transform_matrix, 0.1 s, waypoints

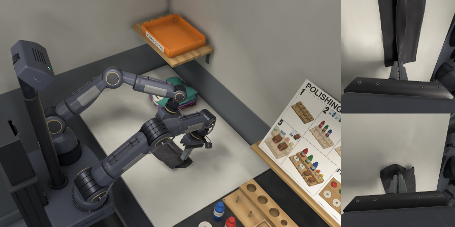R 505 -219 37, -47 -1 -88, -88 -1 47, 2. L 498 -21 37, -47 0 -88, -88 0 47, 2. Base. Camera -160 -1043 1404, 40 57 -72, 83 -55 3
right matrix: 0.007 -0.882 -0.471 0.505 -1.000 -0.005 -0.006 -0.219 0.003 0.471 -0.882 0.037; gripper: 0.002
left matrix: 0.002 -0.884 -0.468 0.498 -1.000 -0.002 -0.001 -0.021 0.000 0.468 -0.884 0.037; gripper: 0.002
base: 0.000 0.000 0.000

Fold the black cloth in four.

right matrix: 0.008 -0.885 -0.466 0.504 -1.000 -0.005 -0.007 -0.219 0.004 0.466 -0.885 0.038
left matrix: 0.001 -0.885 -0.466 0.497 -1.000 -0.001 -0.001 -0.021 0.000 0.466 -0.885 0.037; gripper: 0.001
